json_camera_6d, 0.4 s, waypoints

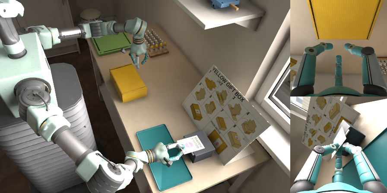R 171 240 1064, 92 -15 37, -16 70 69, 0, tips 0 -7 146, 5 3 146, -5 4 145. L -39 -193 1318, -2 67 74, -81 -45 38, 35, tips 0 26 147, 22 -13 146, -22 -13 147. Base. Camera 1036, 2 -67 -74
{"right": {"position": [0.171, 0.240, 1.064], "rotation": [0.363, 0.695, -0.621, -0.159, 0.702, 0.694], "gripper": 0.000, "thumb": [0.000, -0.007, 0.146], "index": [0.005, 0.003, 0.146], "middle": [-0.005, 0.004, 0.145]}, "left": {"position": [-0.039, -0.193, 1.318], "rotation": [-0.588, 0.595, -0.548, -0.809, -0.446, 0.383], "gripper": 0.035, "thumb": [0.000, 0.026, 0.147], "index": [0.022, -0.013, 0.146], "middle": [-0.022, -0.013, 0.147]}, "base": [0.000, 0.000, 0.000]}

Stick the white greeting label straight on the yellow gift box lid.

{"right": {"position": [0.170, 0.213, 1.041], "rotation": [0.362, 0.696, -0.620, -0.069, 0.684, 0.727], "gripper": 0.023, "thumb": [0.000, 0.014, 0.133], "index": [-0.020, -0.011, 0.125], "middle": [0.019, -0.011, 0.126]}, "left": {"position": [-0.038, -0.193, 1.318], "rotation": [-0.588, 0.595, -0.548, -0.809, -0.446, 0.383], "gripper": 0.036, "thumb": [0.000, 0.026, 0.147], "index": [0.023, -0.013, 0.146], "middle": [-0.022, -0.013, 0.147]}, "base": [0.000, 0.001, 0.000]}
